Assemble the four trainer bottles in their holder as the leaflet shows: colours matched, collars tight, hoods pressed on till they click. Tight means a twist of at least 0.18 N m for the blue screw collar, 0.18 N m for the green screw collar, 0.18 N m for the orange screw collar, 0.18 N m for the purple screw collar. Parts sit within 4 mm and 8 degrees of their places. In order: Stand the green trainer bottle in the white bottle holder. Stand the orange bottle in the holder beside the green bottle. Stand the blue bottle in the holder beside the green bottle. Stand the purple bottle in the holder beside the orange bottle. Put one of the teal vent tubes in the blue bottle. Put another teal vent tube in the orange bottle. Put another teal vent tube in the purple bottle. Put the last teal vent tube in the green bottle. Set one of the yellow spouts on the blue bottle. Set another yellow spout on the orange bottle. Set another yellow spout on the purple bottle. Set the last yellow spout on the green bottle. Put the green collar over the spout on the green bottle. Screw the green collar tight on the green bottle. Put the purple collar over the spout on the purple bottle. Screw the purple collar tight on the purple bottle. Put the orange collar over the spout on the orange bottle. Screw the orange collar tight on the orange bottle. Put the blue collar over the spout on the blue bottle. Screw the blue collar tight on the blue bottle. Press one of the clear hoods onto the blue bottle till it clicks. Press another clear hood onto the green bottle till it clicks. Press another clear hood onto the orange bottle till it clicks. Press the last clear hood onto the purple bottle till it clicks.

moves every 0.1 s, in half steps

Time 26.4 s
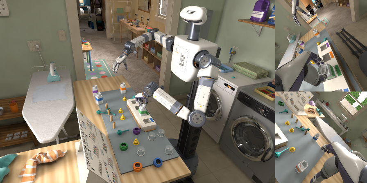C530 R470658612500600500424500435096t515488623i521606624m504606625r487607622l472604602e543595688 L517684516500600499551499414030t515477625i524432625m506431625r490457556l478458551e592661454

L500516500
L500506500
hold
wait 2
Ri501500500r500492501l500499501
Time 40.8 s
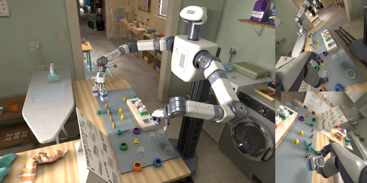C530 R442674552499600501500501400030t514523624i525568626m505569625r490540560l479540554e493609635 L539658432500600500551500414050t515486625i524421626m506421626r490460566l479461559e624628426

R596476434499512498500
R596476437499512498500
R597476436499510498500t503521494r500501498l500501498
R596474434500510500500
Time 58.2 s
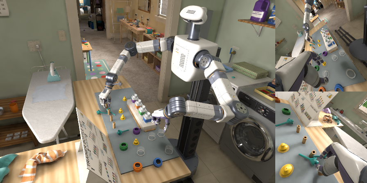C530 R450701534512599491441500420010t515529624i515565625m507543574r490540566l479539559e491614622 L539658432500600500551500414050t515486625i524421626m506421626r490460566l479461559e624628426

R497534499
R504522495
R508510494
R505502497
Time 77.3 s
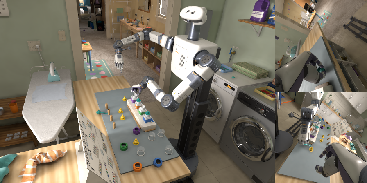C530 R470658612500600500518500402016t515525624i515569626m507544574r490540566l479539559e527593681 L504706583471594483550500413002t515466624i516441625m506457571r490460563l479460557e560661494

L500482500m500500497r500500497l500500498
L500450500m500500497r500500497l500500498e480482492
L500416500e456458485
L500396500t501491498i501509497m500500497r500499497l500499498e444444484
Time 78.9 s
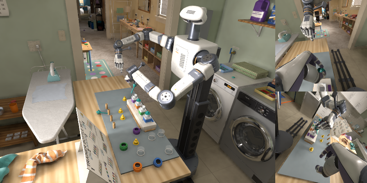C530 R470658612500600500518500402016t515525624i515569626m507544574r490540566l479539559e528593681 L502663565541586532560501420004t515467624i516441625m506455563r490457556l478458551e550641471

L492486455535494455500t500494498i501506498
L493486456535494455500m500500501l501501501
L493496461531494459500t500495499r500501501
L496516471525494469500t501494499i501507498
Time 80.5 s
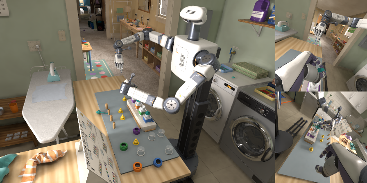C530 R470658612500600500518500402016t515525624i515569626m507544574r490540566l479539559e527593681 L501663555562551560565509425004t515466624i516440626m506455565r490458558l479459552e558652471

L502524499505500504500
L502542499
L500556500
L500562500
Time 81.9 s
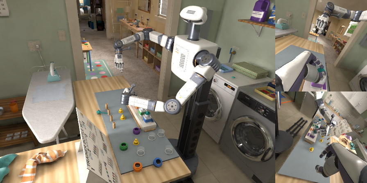C530 R470658612500600500518500402016t515525624i515569626m507544574r490540566l479539559e527593681 L501681555561551561565512425003t515466624i516442625m506455564r490457557l478458551e561657477

Re500508500 Li502513495r500500499
Le497496495
Re500518500
R498500501e503522501 Le497494499
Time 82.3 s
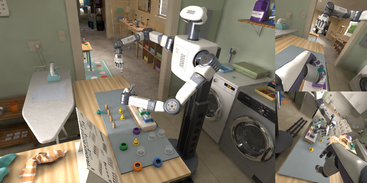C530 R470658612500600500518500402016t515525624i515569626m507544574r490540566l479539559e528593681 L501681555561551561565512425002t515466624i516442625m506455563r490457556l478458551e561656476

Re504534500
hold
Re503522501 Le502500499
hold
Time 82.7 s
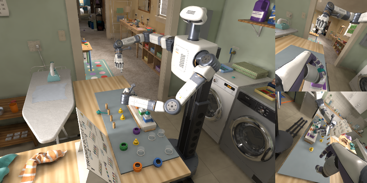C530 R470658612500600500518500402016t515525624i515569626m507544574r490540566l479539559e528599681 L501681555561551561565512425002t515466624i516442625m506455563r490457556l478458551e561657476

Re502522499 Le500498500
hold
Re501522497
Re501524497
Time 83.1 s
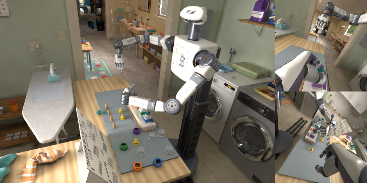C530 R470658613500600500518500402016t515525624i515569626m507544574r490540566l479539559e529602681 L501681555561551561565512425002t515466624i516442625m506455563r490457556l478458551e561656476

Re501526497
Re504526498
Re503530496
Re502534495
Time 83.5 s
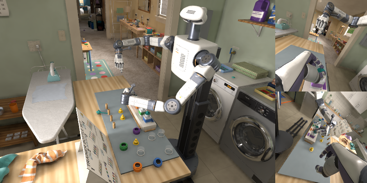C530 R470658613500600500518500402016t515525624i515569626m507544574r490540566l479539559e529608681 L501681555561551561565512425002t515466624i516442625m506455563r490457556l478458551e561656476

Re502532495
Re503540492
Re503548489
Re501554484
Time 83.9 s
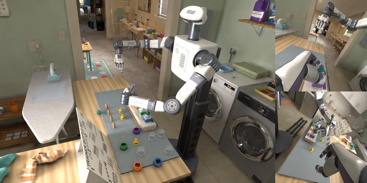C530 R470658613500600500518500402016t515525624i515569626m507544574r490540566l479539559e530616679 L501681555561551561565512425002t515466624i516442625m506455563r490457556l478458551e561656476

Re500562478
Re499568471
Re499574464
Re497576456
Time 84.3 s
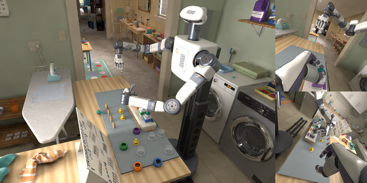C530 R470658613500600500518500402016t515525624i515569626m507544574r490540566l479539559e530629674 L501681555561551561565512425002t515466624i516442625m506455563r490457556l478458551e561656476

Re494574449
Re492568446
Re493548456
hold
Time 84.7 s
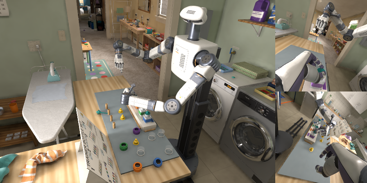C530 R470658613500600500518500402016t515525624i515569626m507544574r490540566l479539559e530643664 L501681555561551561565512425002t515466624i516442625m506455563r490457556l478458551e561656476

hold
hold
R489498479t501502500i501496499e487492498 Lt501492498i501507498
R479500455497502499500t501507499i501491498m500500499r500500499l500501499e476488492 L500504500t500499500i500501500
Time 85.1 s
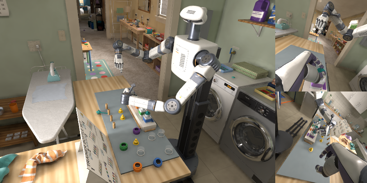C530 R469658610500600500518500402013t515526624i515566625m507544574r490540566l479539559e529642664 L501681555561551561565512425003t515466624i516442625m506455563r490457556l478458551e561656476

R466516430496506500500t500502499i500496499m500500501r500501500l500501500e470502473 L499502498t500502500i500498500
R461536417494508501500t500506499i500494499m500500499r500500499l500500499 L498498496t500504500i499496500
R458546407495508503500t500501500i500501500m500500501r500500501l500500501 L492476484498500501500t500507500i499492500m500500502r500501502l500501501
R457546405495508503500t501506499i501496499m500500498r500500499l500500499 L486454464497500504500t500507500i499491500l501502503
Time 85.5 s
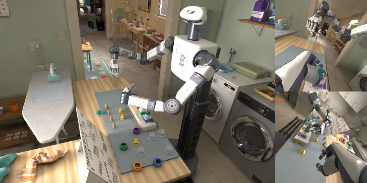C530 R461664593500600497513497401006t515531623i516561624m507543574r490540565l478539559e522645655 L500678553560552561565512425012t515472624i515436625m506455564r490458557l478459552e561656475

R456544408495508503500t500497501i500504501m500500501r500500501l500500501 L497446434491500509500t500504500i499494500m500501507r500502506l500502506
R458546407493510504500i499504501 L515456408487500514500i500498500m500501504r500501504
R458546407493510504500 L530468394481500516500l500500502
R459546404495508503500 L537476390482500518500m500501504r500500502l500500502
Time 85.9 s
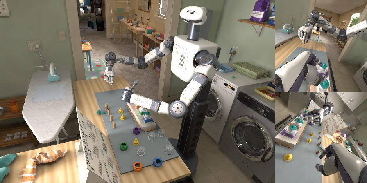C530 R452674574498600493507493400010t515529624i515564625m507544574r490540566l478539560e517650641 L503671534555564555564511424016t515475624i515431625m506457569r490459562l478460557e565652462

R458546407495508503500 L540482391481500519500l501501502
R456546408495508503500 L541486393481500519500r500500502e559470422
R456548408493510504500 L541484393481502519500m500499502r500500502l501500502e560464426
R456546408493510504500 L541482393481502516500r500500502
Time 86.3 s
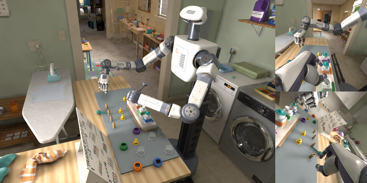C530 R444683556497599489501489401011t515529624i515565625m507544574r490540566l478539560e511651626 L511668512545577545563509423016t515475624i515431625m507457573r490459565l479461559e577646446

R458548407495508503500 L543484392480502517500m500499502
R458546407495508503500 L541484393481500519500
R458546407495508503500 L541486393481500519500
R458548411495510503500 L541484393481500519500
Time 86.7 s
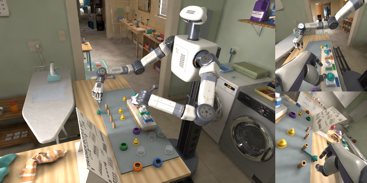C530 R435692537496599486496485401011t515529624i515565625m507544574r490540566l478539560e507648608 L518665490533588534562507422016t515475624i515432625m507457574r490459566l479461560e591639434

R467548429496508505500 L542484395481500516500
R477546451 L541484393480500517500
R488530477 L541484393481502519500
R496512493498502501500 L542484395481502519500
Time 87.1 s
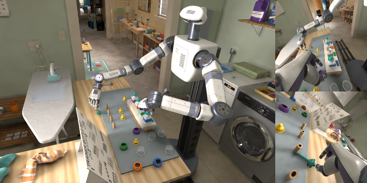C530 R431699528494599484493484402011t515529624i515565625m507544574r490540566l478539560e504642594 L526662467521595522561505421016t515475624i515432625m507457574r490459566l479461560e606630426

L542486395481500519500e575442475
L542486395480500517500
R500500500 L543486392480500517500
L542488395481500519500
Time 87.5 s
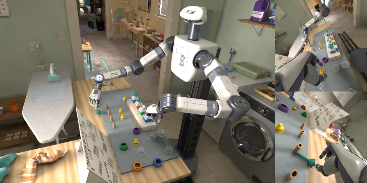C530 R431699528494598484493483402011t515529624i515565625m507544574r490540566l478539560e504643595 L534659445508599508560502420016t515475624i515432625m507457574r490459566l479461560e621619422

L535488407483500515500
L527490427486500512500
L516494458492500506500
hold
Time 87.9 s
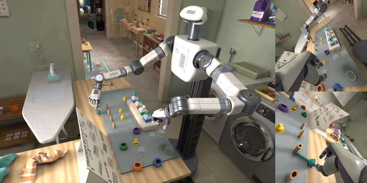C530 R431699528493598484493483402011t515529624i515565625m507544574r490540566l478539560e504643594 L539658432501600500560500420016t515475624i515432625m507457574r490459566l479461560e630609421

hold
hold
hold
R496520500 L500500500
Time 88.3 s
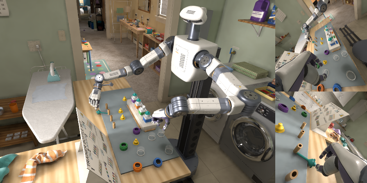C530 R431700528493598484493483402011t515529624i515565625m507544574r490540566l478539560e504643595 L539658432501600500560500420016t515475624i515432625m507457574r490459566l479461560e630609421

R494538501
R497544499500502500500
R502536499
R507522501
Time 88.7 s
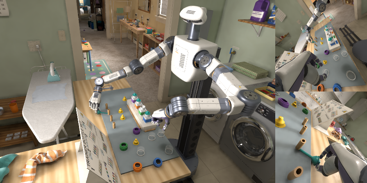C530 R430708528494598484492483402011t515529624i515565625m507544574r490540566l478539560e503639590 L538658432501600500560500420016t515475624i515432625m507457574r490459566l479461560e630610421

R510508502
R505500502
R500500500t500506500i500496500
hold
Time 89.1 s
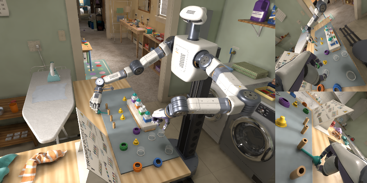C530 R431708528493598484492483402007t514531624i515563625m507544574r490540566l478539560e504641591 L539658433501600500560500420016t515475624i515432625m507457574r490459566l479461560e630610421

R497500499i500496500
Rt501505500i501496500
Rt501502499i500498499
R500500500t501506498i501494498m500500498r500500498l501500498
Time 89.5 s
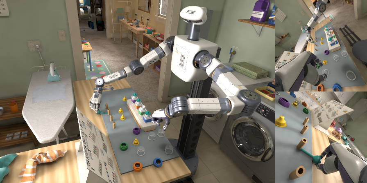C530 R431708528493598484492483402004t515533625i515561625m507544574r490540566l478539560e503640590 L539658432501600500560500420016t515475624i515432625m507457574r490459566l479461560e630610421

Rt501508497i501492497m500500497r500500497
Rm500500497r500500497l501500497
R500482500t501506499i501495499m500500497r500500497
R500450500m500500497r500500497l500500498
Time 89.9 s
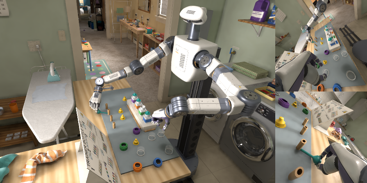C530 R431706528493598484492483402003t515534624i516561625m507544570r490540562l479539556e504641591 L539658432501600500560500420016t515475624i515432625m507457574r490459566l479461560e630610421

R503416501499498503500m500500497r500500497l500500498
R509394500500498504500t500505498m500500497r500500497l500500498
R526396498499494512500t500506498i501493498m500500497r500501498l500501498
R551408494500486522500t500507497i501492497m500500497r500501498
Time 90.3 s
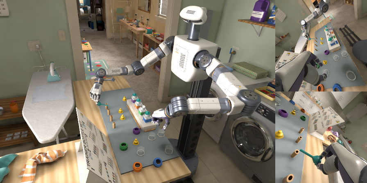C530 R434686528488598483496483402003t515534624i516561625m507544567r490541559l479540554e506646600 L539658432501600500560500420016t515475624i515432625m507457574r490459566l479461560e630609421

R576428490500480534500t501510497i501490497m500500497r500501498l500501498
R596446489501476545500t501512496i501489496
R607464489499472550500t502513496i502488496m500501498r500501498l500501498
R613474488497470551500t502513496
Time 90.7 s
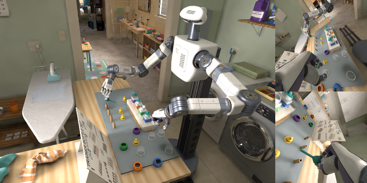C530 R452675525461590480518486403003t515535624i516560625m507545564r490542557l478541552e515657613 L539658432501600500560500420016t515475624i515432625m507457574r490459566l479461560e630610421

R609476488494472548500r499501499l500501499
R609478488492472549500r499501499
R607478489487472549500
R605480490485472549500
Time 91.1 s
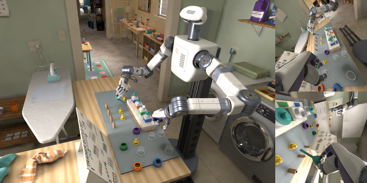C530 R473670523438570465540490409003t515535624i516560625m507545563r490542556l478542551e527665625 L539658432501600500560500420016t515475624i515432625m507457574r490459566l479461560e630610421

R606480492482472548500 L500500500
R605480493479472547500
R604482491476470544500
R601482490473472543500
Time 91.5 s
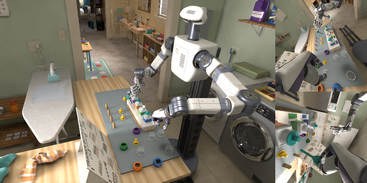C530 R494665520428540443560494420003t515535624i516560625m507545563r490542556l478542551e539668637 L539658432501600500560500420016t515475624i515432625m507457574r490459566l479461560e630610421

R601482490470472543500
R601482490470472543500
R590488491472472537500
R571508493477478530500
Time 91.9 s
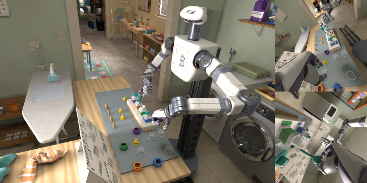C530 R514660517434508425575499434003t515535624i516560625m507545563r490542556l478542551e541663648 L539658432501600500560500420016t515475624i515432625m507457574r490459566l479461560e630610421

R544520497483486520500
R520518499t501511497i501489497m500500499r500501500
Rt501510497i501491497
Rt501505499i501495499
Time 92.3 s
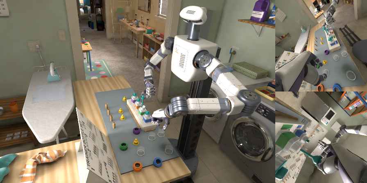C530 R518663517437500423577500437003t515535624i516560625m507545563r490543556l478542551e536659651 L539658432501600500560500420016t515475624i515432625m507457574r490459566l479461560e630610421

Rm499500501
Rr500499501l501499501
R500500500m500499502
hold
R500502500502500499500
R501506502504500495500
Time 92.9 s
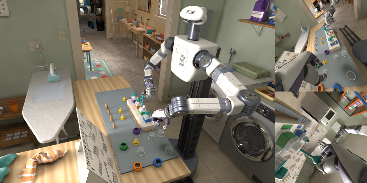C530 R518663517437500423577500437003t515534624i516560625m507544564r490542557l478541552e536659651 L539658432501600500560500420016t515475624i515432625m507457574r490459566l479461560e630610421

R501508502506500495500
R501510502506500495500
R502524499
R502542499
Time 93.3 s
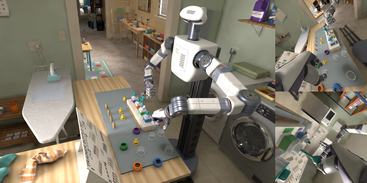C530 R518666517437505423577500437003t515534624i516560625m507544564r490542557l478541552e537659651 L539658432501600500560500420016t515475624i515432625m507457574r490459566l479461560e630610421

R500556500
R499562503
R498558501
R500548500e475490491
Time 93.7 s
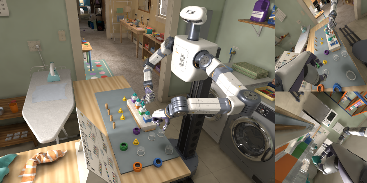C530 R518677517437505423577500437003t515534624i516560625m507544564r490542557l478541552e532657650 L539658432501600500560500420016t515475624i515432625m507457574r490459566l479461560e630610421

R500536500e479492491
R500526500
R500516500
hold
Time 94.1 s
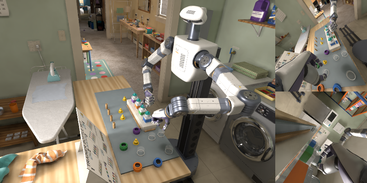C530 R518683517437505423577500437003t515534624i516560625m507544564r490542557l478541552e529656649 L539658432501600500560500420016t515475624i515432625m507457574r490459566l479461560e630610421

hold
R500502500502500499500t501507498i501493498
Rm500501500 Lt500502500i500496501m499500502
Rt501508498i501492498 Lt500512502i500486502m499500516
